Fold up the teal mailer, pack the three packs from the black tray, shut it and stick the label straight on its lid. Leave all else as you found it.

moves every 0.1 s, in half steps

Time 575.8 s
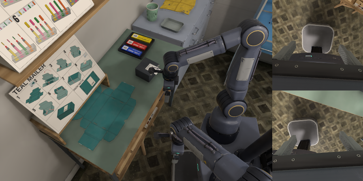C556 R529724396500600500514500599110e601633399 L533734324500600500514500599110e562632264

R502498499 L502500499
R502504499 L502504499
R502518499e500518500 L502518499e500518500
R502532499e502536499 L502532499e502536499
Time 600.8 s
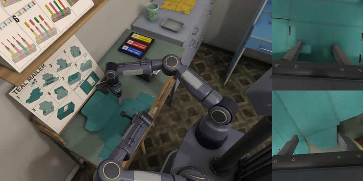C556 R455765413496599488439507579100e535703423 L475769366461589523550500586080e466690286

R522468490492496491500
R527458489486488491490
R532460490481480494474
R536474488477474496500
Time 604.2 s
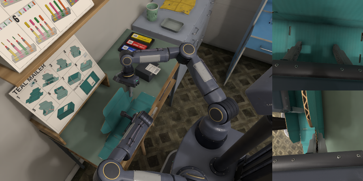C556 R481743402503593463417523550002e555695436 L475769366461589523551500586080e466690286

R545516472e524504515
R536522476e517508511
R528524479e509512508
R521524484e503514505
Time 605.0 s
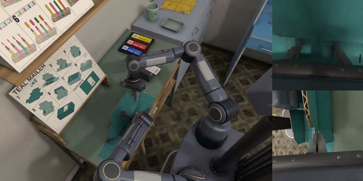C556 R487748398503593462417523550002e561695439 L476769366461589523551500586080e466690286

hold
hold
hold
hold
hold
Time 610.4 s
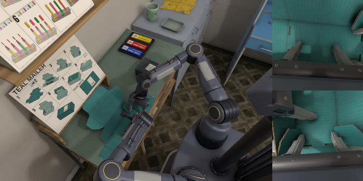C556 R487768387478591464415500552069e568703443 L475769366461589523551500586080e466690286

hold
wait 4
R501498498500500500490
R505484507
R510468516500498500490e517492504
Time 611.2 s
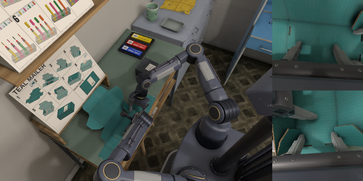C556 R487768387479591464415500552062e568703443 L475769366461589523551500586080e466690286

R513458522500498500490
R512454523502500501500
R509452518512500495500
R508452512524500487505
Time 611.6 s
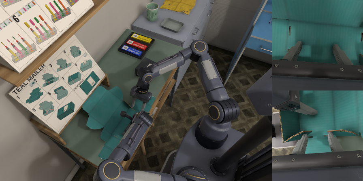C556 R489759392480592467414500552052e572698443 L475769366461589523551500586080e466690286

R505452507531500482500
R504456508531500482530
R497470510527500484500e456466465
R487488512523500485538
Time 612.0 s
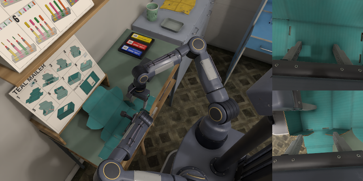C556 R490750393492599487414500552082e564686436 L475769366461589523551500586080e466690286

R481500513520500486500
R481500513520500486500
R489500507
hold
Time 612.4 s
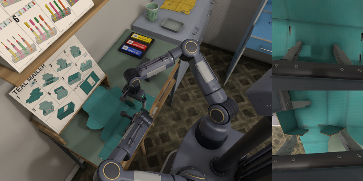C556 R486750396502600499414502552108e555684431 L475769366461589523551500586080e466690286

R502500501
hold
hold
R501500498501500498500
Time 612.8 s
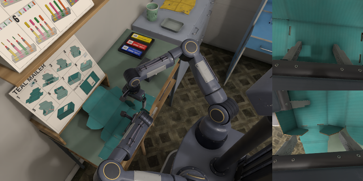C556 R486750396502600499414502552108e555685431 L475769366461589523551500586080e466690286

R501506498
R505516497502498501500
R507522498498498499500
R506518500493498489500
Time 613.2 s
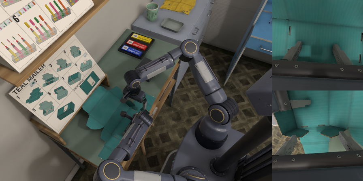C556 R487754396503600499414503551108e555685431 L475769366461589523551500586080e466690286

R504510498492500488500
R510508495495500490500
R514510493
R518512491
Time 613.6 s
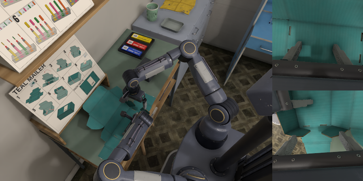C556 R488753395506600497414507551108e554686431 L475769366461589523551500586080e466690286

R515514492500500500500
R511518493504500508500e514502509
R507520495505500510500e512504510 L498510499
R507520498 L498486499
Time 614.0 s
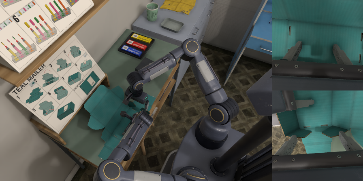C556 R489754394500600500414500551108e557685432 L475769366462590523551500586080e466690286

R503520500500500500487 L497460500
R504520498 L499438502500502500500e510472482
R505520497502500501473 L500428500e512468479
R507522495 L500414497e519458477
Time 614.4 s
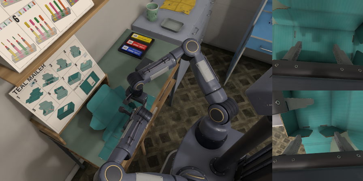C556 R489754394499600501414498551080e557685432 L475756366462590522551500586080e468684283

R507522495500500500484 L499424492500508500500e517464467
R508524494 L492456478498522499500e507484448
R505524494498500499488 L483486467497534497500e500502432
R506526492 L480496462497540497500e500512426
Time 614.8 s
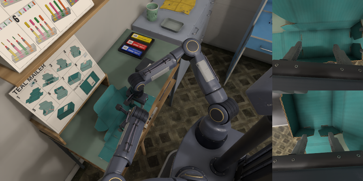C556 R489755394498600502414498551054e557684432 L473748361468591527565500576080e470680273

R504524493498500496489 L480496465498540499500e501516428
R505528491 L480496465498540499500e503518432
R502524494 L481496463497540497500e503520434
R502524494497498497500 L481496463497538497500e504524440
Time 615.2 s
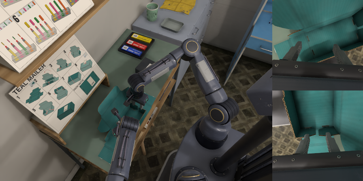C556 R490755393499600502414499552041e557685432 L468746354478591534584500554080e470683259

L481496463497538497500
L483496465498538499500
L480496465498538499500
L480496462497540497500
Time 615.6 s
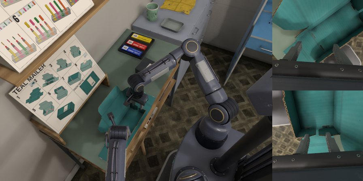C556 R490755393500600501414499551041e556685432 L464746347489592537596500529080e471689248

L481498463497540497500e501538464
L483498465498540499500e499540470
L483500467498538499503e498538477
L481504470498538499500
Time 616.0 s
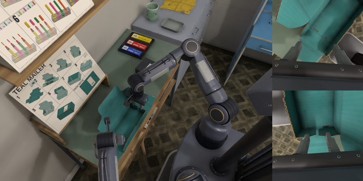C556 R490755393500600501414499551041e556685432 L460746340501593537600498501080e471696241

L478508471498540499506
L478510473500540500500
L478514476500538500504
L479518482501538498500e490538502
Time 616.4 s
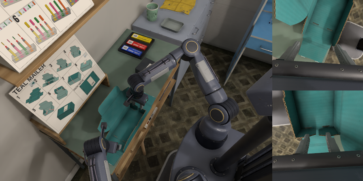C556 R490755393500600501414499551041e556685432 L455748334512593536596498473090e471703239

L476522485503540500506e488540508
L476526488503538500500e487540512
L477532491503538500507
L478534492504538501500
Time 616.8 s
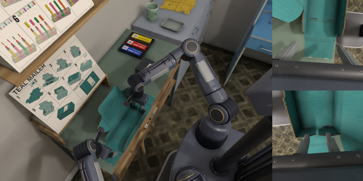C556 R490755393500600501414499551041e556685432 L450754332523592533585498447103e468712241

L475534492506538500507
L475532492506538500500
L481526494503530500500
L491512498502516501500
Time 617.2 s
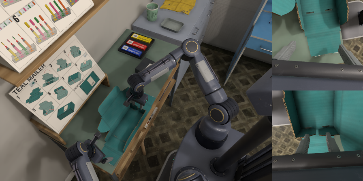C556 R490755393500600501414499551041e556685432 L446760331531590530570500429110e466717245

L498502499
hold
hold
L513520516e496516507
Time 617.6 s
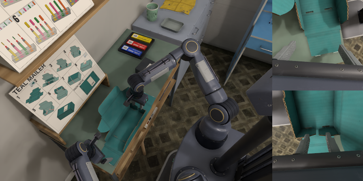C556 R490755393500600501414499551041e556685432 L446760331530591530570500428110e466718246

L527536530499498502500e492524512
L536534538e494520516
L540516534500500500500e495508512
L545506512500506500500e500504500
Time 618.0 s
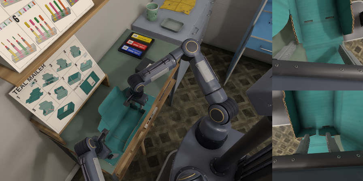C556 R490755393500600501414499551041e556685432 L453766338530591529570500428110e465721248

L549502486500510500500e507502482
L546498476500508500500e511502475
L544500485500500500500
L535500498501486498500
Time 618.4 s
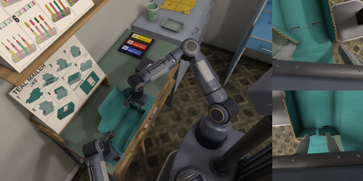C556 R490755393500600501414499551041e556685432 L462766334530591528568500427110e466721244

L528500508501472498500
L519498511500466500500
L514498514500466500480
L501498517500474500500
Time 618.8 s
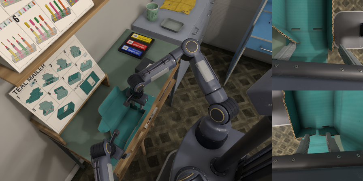C556 R490755393500600501414499551041e556685432 L466766337523591535583500444110e468719240

L489500519500482500460e495504509
L480500520
L480500520501498498460
L485498524500500500463
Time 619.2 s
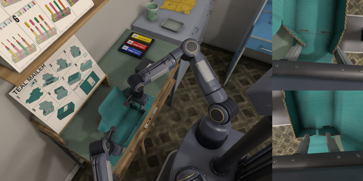C556 R490755393500600501414499551041e556685432 L462766341522591536586500449072e467720243

L492498528500500500490
L509494542503500505493
L526492556507500511517
L536490562507500511500e486498538
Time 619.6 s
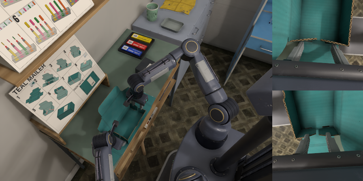C556 R490755393500600501414499551041e556685432 L464766349517591538586505450070e464718249

L535492558
L526494540
hold
hold
R503524500
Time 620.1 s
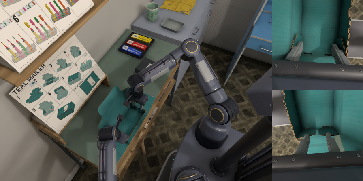C556 R490755393500600501414499551041e556685432 L468765356516591539586506450073e463718255

L503500500502500501500
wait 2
L503500500
hold
L500500494498500499490
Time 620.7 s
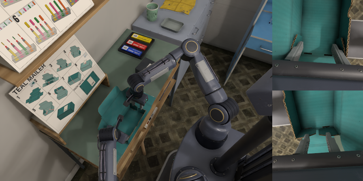C556 R490755393500600501414499551041e556685432 L468765356516590540586507450073e463718255

L485500469495500493490
L468500439493500489490
L465498433495500490500e516504453
L470496446e514508462
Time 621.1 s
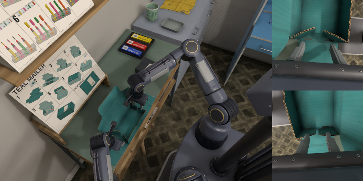C556 R490755393500600501414499551041e556685432 L462765345521591536586500450063e465718248

L478494458498500499493
L477494459499500502507
L478498461489500507500
L480500462480500512527
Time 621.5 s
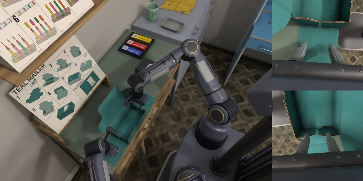C556 R490755393500600501414499551041e556685432 L457764337519593532586500450056e467717243

L482500466474500515500
L480502465473500516535e497464516
L480500465471500515500e497468516
L483500465474500515520
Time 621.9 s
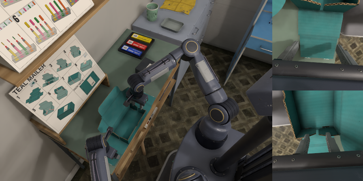C556 R490755393500600501414499551041e556685432 L453764330508599514586500450103e467709245

L482500466474500515500
L482500466474500515500
L487498478484500510500
hold
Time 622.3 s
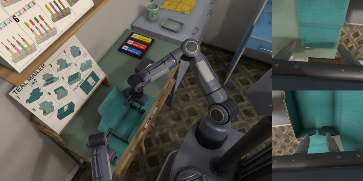C556 R490755393499600501414499551041e556685432 L449764324500600500586500450110e467703248

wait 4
L502500501
hold
L502500501
hold
hold
L503516500
L503530500498500499500
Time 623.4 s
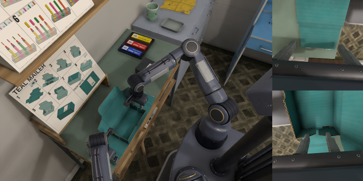C556 R490755393499600501414499551041e556685432 L450766324500600500586500450110e467703248

L504532498e496522499
L503524500
L501514498
hold
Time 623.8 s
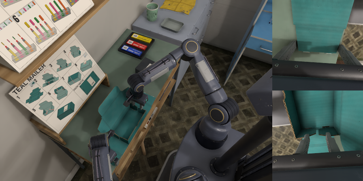C556 R490755393499600501414499551041e556685432 L450770324500600500586500450110e466706248

hold
L501504498500500500484
hold
hold
hold
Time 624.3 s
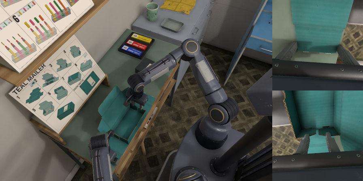C556 R490755393499600501414499551041e556685432 L450770324500600500586500450103e466706248

hold
L503494500496500502500
L502482501490500505500
L505464504485500508500
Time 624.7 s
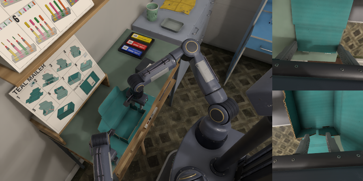C556 R490755393500600501414499551041e556685432 L450768324497600495586500450103e466704249

L507452511480500512500
L511446517474500515500e493458564
L515440526471500515500e495454577
L521442534471500515500e504440585
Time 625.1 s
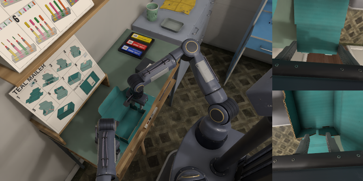C556 R490755393500600501414499551041e556685432 L452757327486596476586500450103e465695261

L525446539471500515500e515428594
L525454542474500515500e521434593
L523464541478500513510e523450585
L516480527488502508500e514474551
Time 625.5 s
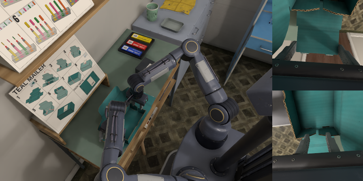C556 R490755393499600501414499551041e556685432 L456748334476588458587500451103e469681281

Le506492518
hold
L498500499503498500487
L496500492511488499500e508484481
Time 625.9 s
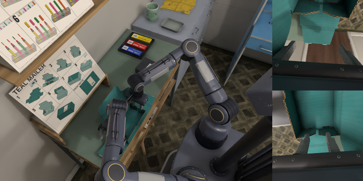C556 R490755393499600501414499551041e556685432 L456748335477588459587500451110e470680283

L493500486521478500473e515472463
L493500481526472501500e514474452
L490500481526472501461e511484447
L490500481526472501500e508492447
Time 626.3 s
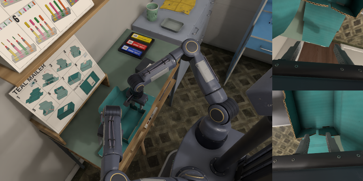C556 R490755393499600501414499551041e556685432 L454748331483594471595507470077e472676274

L491500482526472501475
L489502483526470501500
L487504484526472501491
L487506484526472501500
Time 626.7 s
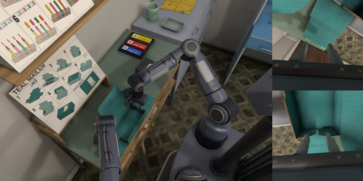C556 R490755393499600501414499551041e556685432 L451749328487598486599511491050e475674263

L487506484526472501493
L484508484526470501500
L483510483526472501492e514506449
L483510486526472501500
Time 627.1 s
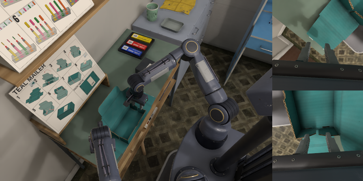C556 R490755393499600501414499551041e556685432 L448751324489599501598511514035e478674252

L483510486526472501493
L483508486526472501500
L482510484526472501493
L482510484526472501500
